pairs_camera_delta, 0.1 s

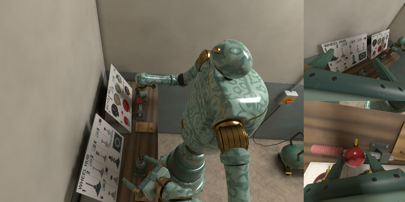R -80 -13 1431, -7 65 76, 33 73 -60, 63. L -57 265 744, -71 -20 68, 66 -55 52, 110. Base. Camera 1177, 8 -64 -76

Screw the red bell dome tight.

R: position x=+0 y=+1 z=+1 rotation rx=+1.7 ry=-13.8 rz=-15.6 | L: position x=+0 y=+0 z=+0
